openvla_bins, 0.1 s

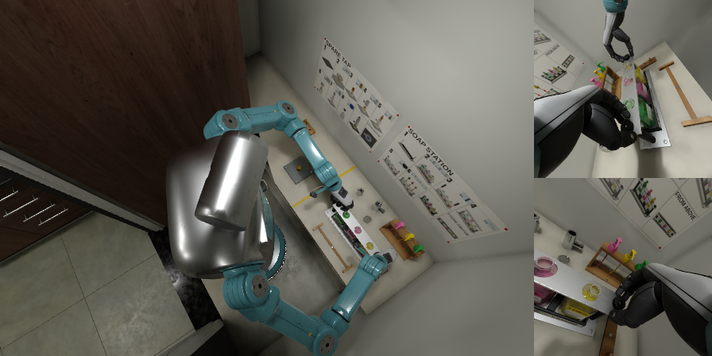R 451 319 1135, 5 34 94, 94 -32 7, 27, tips 15 25 125, 24 68 125, 7 68 125. L 309 113 1212, 4 36 93, -85 -48 22, 26, tips 16 -26 124, 24 -67 125, 6 -67 125. Base. Camera 2169, -2 -34 -94

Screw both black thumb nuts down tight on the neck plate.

128 128 128 128 117 100 73 128 128 128 128 128 128 128 128 128 128 128 128 128 117 100 71 128 128 128 128 128 128 128 128 128 128 128 128
